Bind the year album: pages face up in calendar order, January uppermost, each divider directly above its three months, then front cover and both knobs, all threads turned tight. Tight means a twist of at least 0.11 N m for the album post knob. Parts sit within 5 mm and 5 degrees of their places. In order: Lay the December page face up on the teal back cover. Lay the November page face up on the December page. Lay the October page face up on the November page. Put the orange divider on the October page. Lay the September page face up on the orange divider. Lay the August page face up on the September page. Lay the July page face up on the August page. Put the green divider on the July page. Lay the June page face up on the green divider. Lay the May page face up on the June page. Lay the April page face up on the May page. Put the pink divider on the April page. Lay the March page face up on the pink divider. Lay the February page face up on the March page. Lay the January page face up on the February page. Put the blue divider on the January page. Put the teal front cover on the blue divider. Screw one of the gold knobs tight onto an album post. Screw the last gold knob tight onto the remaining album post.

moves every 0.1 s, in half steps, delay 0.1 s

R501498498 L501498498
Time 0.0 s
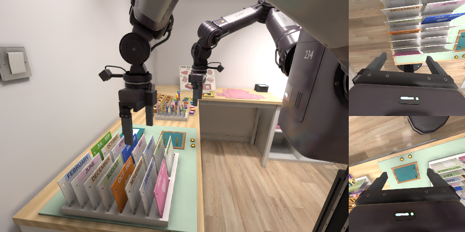C521 R531560445500600500469500405110e600462459 L480558360500600500531500595110e506473292

B500498503
B498492510
B496485520
B495477529
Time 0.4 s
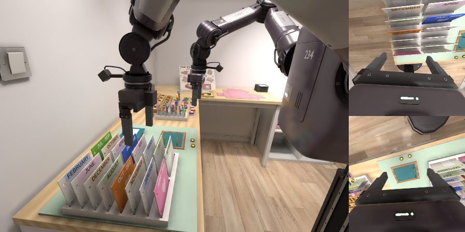C521 R529560445500600500472500404110e599462461 L481558358500600500528500596110e509473292

B494470538
B493463547
L502500501 B492457555
B492452562
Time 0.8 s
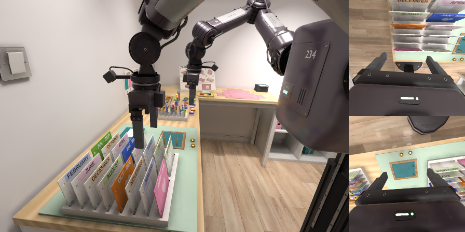C521 R523560447500600500486500401110e589462473 L487558355500600500514500599110e525473293

B492447567
B491443572
B490441575
B490440578
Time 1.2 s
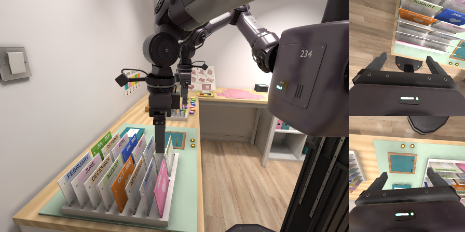C521 R513560450500600500508500400110e571462489 L497558352500600500493500600110e548473299

B490438579
B491438579
B491439578
B491441575
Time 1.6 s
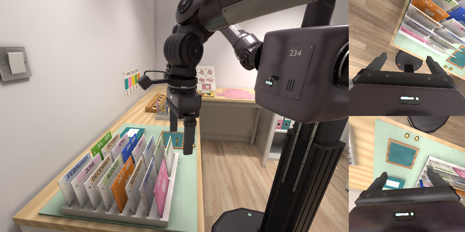C521 R500560449500600500531500405110e548462501 L509558350500600500469500595110e571473311

B491444571
B491449566
B492454561
B492459554
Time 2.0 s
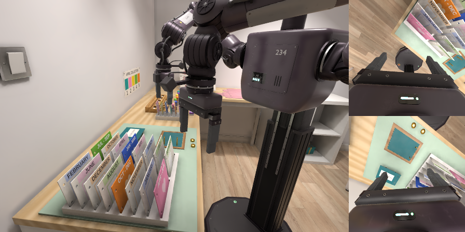C521 R490560446500600500550500413110e526462507 L519558352500600500450500587110e588473325

B493464546
B494471537
B496478528
B497486518
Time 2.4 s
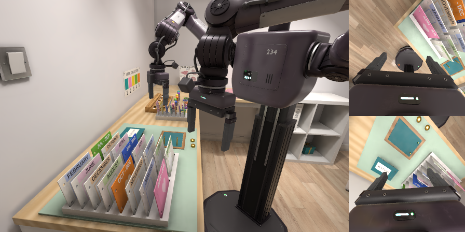C521 R485560444500600500560500420110e514462508 L525558353500600500440500580110e596473335

B499493509
hold
hold
hold
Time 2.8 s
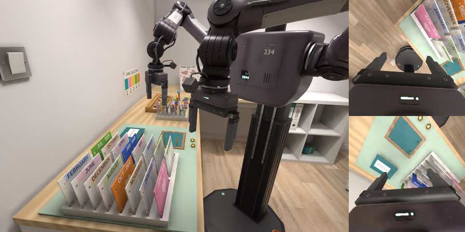C521 R484560443500600500561500421110e512462508 L526558353500600500439500579110e597473336

hold
hold
L506500501
L522504497502500500500
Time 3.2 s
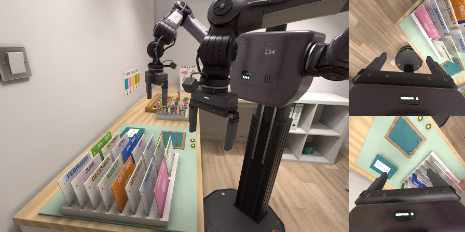C521 R484560443500600500561500421110e512462508 L526558353500600500439500579110e597473336

L546510494505500497500
L568514492509500496500
L583518497513500495500
L594520505515500494500
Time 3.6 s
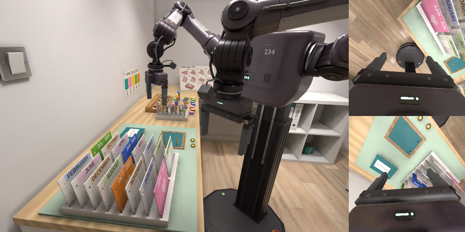C521 R484560443500600500561500421110e512462508 L539562352503600506439497579110e608476330

L593520511514502497500
L581516514512502497500e564518477
L563512514510502498500e548510487
L540506513508502498500e529510491
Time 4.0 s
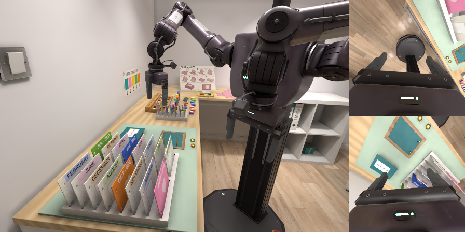C521 R485560443500600500561500421110e512462508 L556565354505599515440491579110e622480324

L520502508
hold
hold
hold
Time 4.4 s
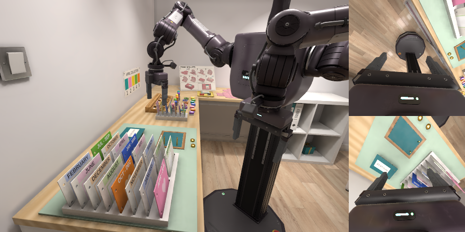C521 R484560443500600500561500421110e512462508 L559566355506598517440490579110e625481323

hold
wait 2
L504498499
hold
hold
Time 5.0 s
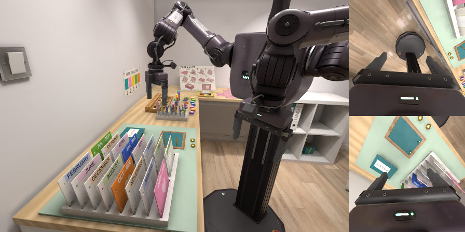C521 R484560443500600500561500421110e512462508 L559566355506598517440490579110e625481323

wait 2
R499498502498500500500
R493496506496500501500
R486492509494498501500
R481490515493498504500e508502517
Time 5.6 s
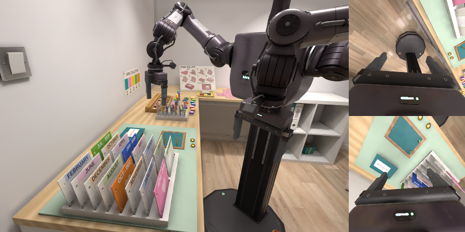C521 R483559444500600498562498421110e512463511 L559566355506598517440490579110e625481323

R477490518491498504500e511502520
R475490518489496505500
R472490519486496503500
R470492521486496503500e510518537
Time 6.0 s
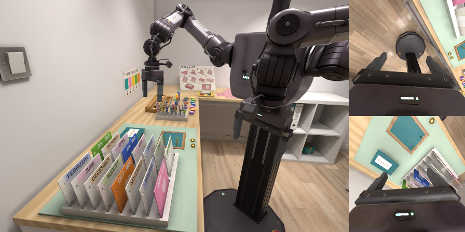C521 R477558447497599490564494423110e515465519 L559566355506598517440490579110e625481323

R469494524485494506500e515518538
R469496524481490508500e516526543
R470498521479490509500 L502498501
R473502516479488507500
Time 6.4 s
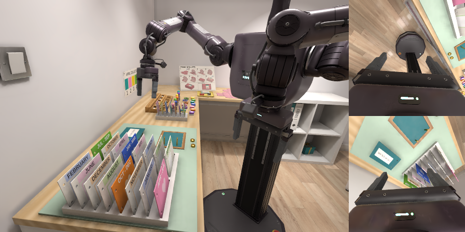C521 R470557452494597477568487428110e519472529 L559566355506598517440490579110e625481323

R474508510479486509500
R476512503478484509500e504554536
R480516494476480512500e502564534
R486520485476478514500e498566527
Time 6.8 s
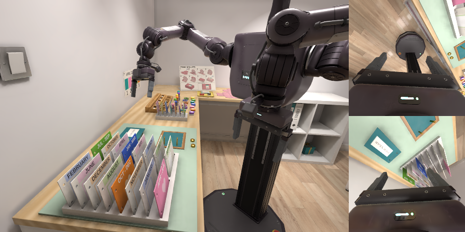C521 R464559454492591460577480440110e521484538 L559566355506598517440490579110e625481323

R490522474476476514500e492570518
R495524460477472516500e486576511
R500524445477468518500e478578501
R503522432478466521500e473574490
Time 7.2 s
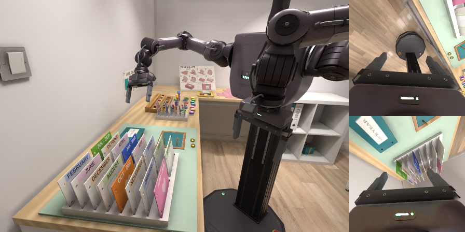C521 R461565447492581442590481460110e519499541 L559566355506598517440490579110e625481323

R509520422481464523500
R515516414483464524500
R522510407484462526500e461560464
R524506400484460530500e459546456
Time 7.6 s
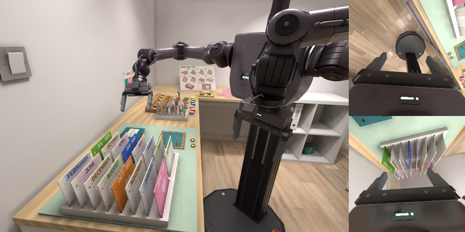C521 R463569429497571430599494489110e512513535 L559566355506598517440490579110e625481323

R528500397485458532500e457534448
R532496400487458534500e456522444
R535494404490458537500e457514440
R537490409493460539500e459504438
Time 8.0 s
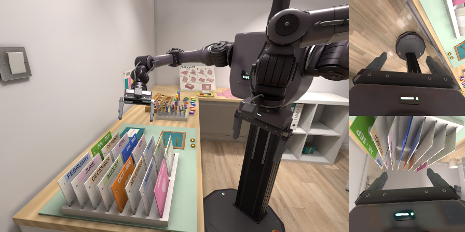C521 R468569406504564423596519521110e503518524 L559566355506598517440490579110e625481323

R536490416494462538500e463494439
R533488422496462538500e467490438
R531490431497464540500e470482439
R527490440499466539500e472474441
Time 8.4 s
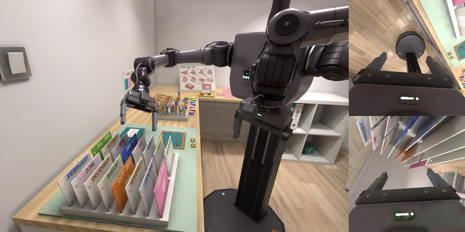C521 R475568388509563423576546546110e495515511 L559566355506598517440490579110e625481323

R523490449500470537500e480472447
R518488455500472537500e480470449
R516490463500474535500e486470456
R512492471501476531500e491474461
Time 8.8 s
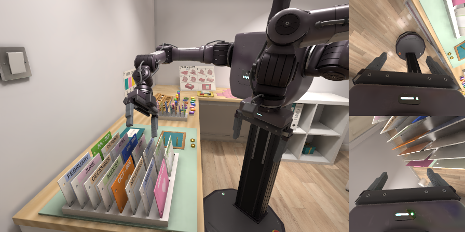C521 R479566376508566425547564561110e491508501 L559566355506598517440490579110e625481323

R507492476502480528500e492472465
R504494481503484524500e494476466
R503492485503486520500e496472474
R502496489502488518500e497480480
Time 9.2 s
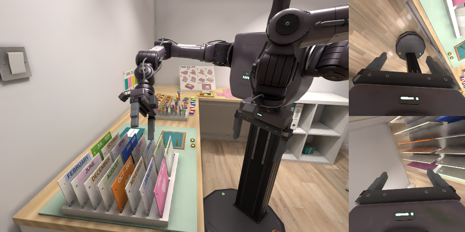C521 R480564371506568427524570567110e490502495 L559565355506598517440490579110e625481323

R500494492501492514500e498488484
R501496498500496508500e499492488
R502498500
hold
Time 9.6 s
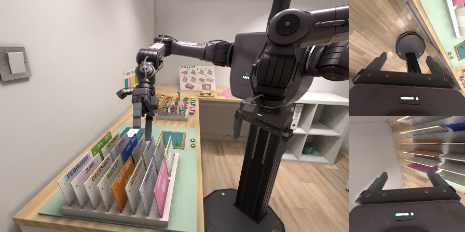C521 R480564370503569428514571569110e490500493 L559566355506598517440490579110e625481323

hold
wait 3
R503498503
R505496503
hold
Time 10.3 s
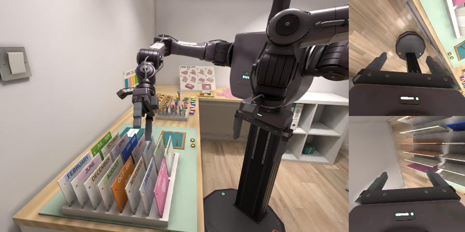C521 R480564370503569428514571569110e490500493 L559566355506598517440490579110e625481323

hold
hold
R488500503500488510460
R474502504500476525460
R454504506497462542460
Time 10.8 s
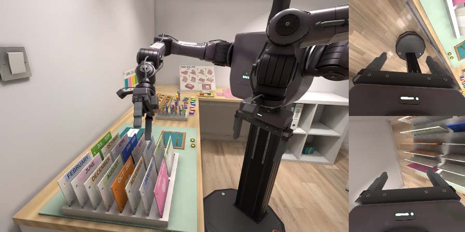C521 R478564370504570428506572570110e490500493 L559566355506598517440490579110e625481323

R441504510496448554500
R433504511497442558460
R433506511497442560460
R432504509496440563460e500484473
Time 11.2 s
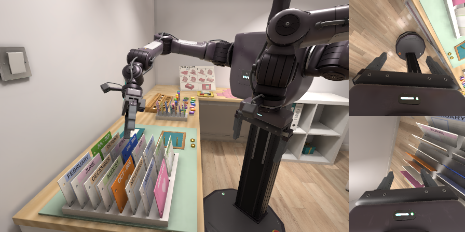C521 R465565372504570429452564560070e490497490 L559566355506598517440490579110e625481323

R432506509496440563460e501482469
R437510511495444559460
R445516511496452552460e497508468
R459528508498464537472e496520472
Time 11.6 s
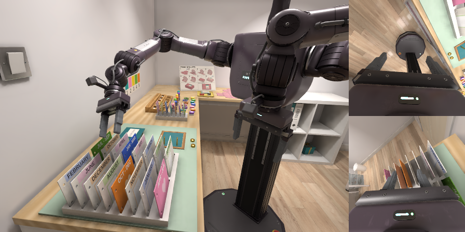C521 R450568374504570428410533528040e490495485 L559566355506598517440490579110e625481323

R477538505500478525500
R490540502499490513500
R499536502
R502522501
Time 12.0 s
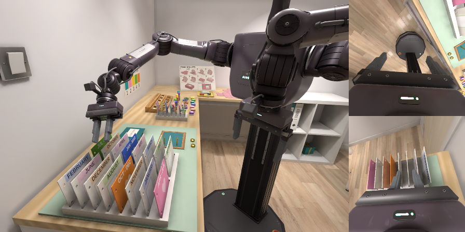C521 R445576375503570428403518513019e489499482 L559566355506598517440490579110e625481323

R504512501
hold
hold
hold
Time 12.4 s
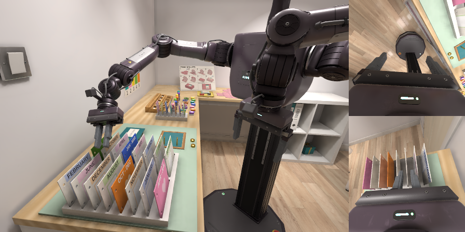C521 R445579375503570428403518514020e489500482 L559566355506598517440490579110e625481323

hold
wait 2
R504512501
R508528500
R512546499500498500500
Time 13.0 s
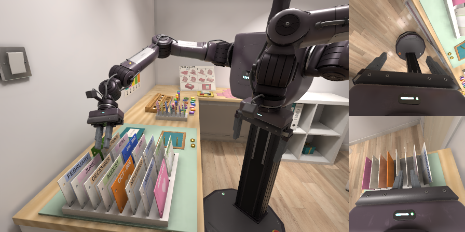C521 R446582375503570428403519514020e489502481 L559566355506598517440490579110e625481323

R514554499
R514550499
R510534500
R506516501
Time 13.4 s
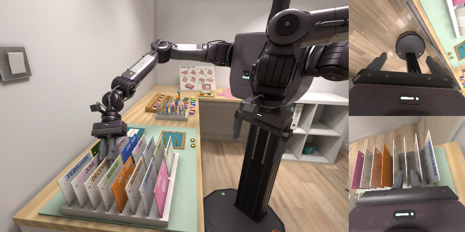C521 R448592374504570428403519513020e489507479 L559566355506598517440490579110e625481323

hold
hold
R502498501500500500480
hold
hold
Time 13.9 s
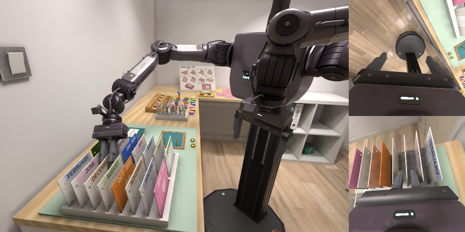C521 R448593374504570428403519513014e489508479 L559566355506598517440490579110e625481323

hold
hold
hold
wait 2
R498478500
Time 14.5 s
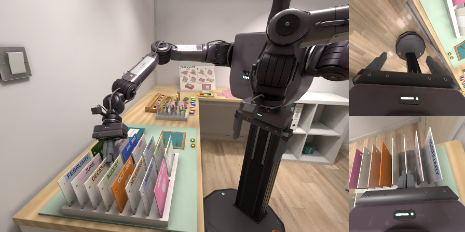C521 R448593374504570428403519513001e489508479 L559566355506598517440490579110e625481323

R494454501
R488422503
R484404504
R484400504
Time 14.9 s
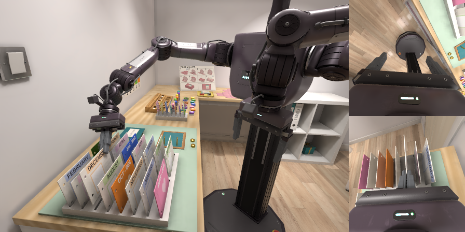C521 R445578374504570428403518513001e489501482 L559566355506598517440490579110e625481323

R490410509500500498500
R504428526500500490500
R519448549502502481500
R537466573502504473500
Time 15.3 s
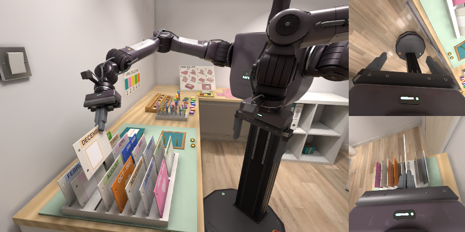C521 R446563380508569429404526514001e491494488 L559566355506598517440490579110e625481323

R550478591502506465500e513492573
R555484598502506463500e516506578
R557484598502504463500e518522580
R557488598501504461500e523524573
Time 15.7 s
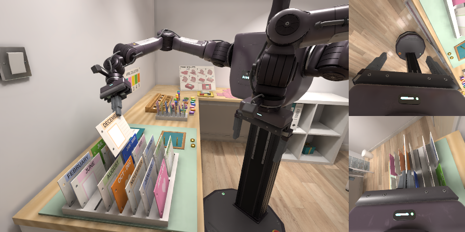C521 R457558400523566428415550518001e495495508 L559566355506598517440490579110e625481323

R557490596503506460500
R557494596503506460500
R559496595501504461500
R557500598502504463500
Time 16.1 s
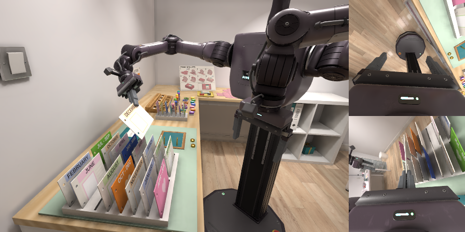C521 R469557421538557427434572522001e503501524 L559566355506598517440490579110e625481323

R555502598504504462500
R557506596503504460500
R557508596503506460500
R555512596503506460500
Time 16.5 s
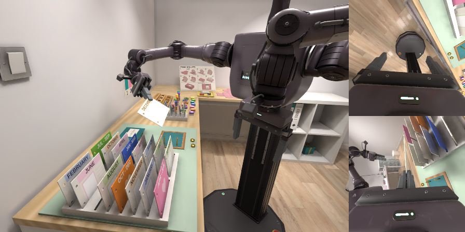C521 R481558442550545426459587526001e513508536 L559566355506598517440490579110e625481323

R555516596502504463500
R552530593502504463500
R548546585502504465500e510496508
R540568569502502473500
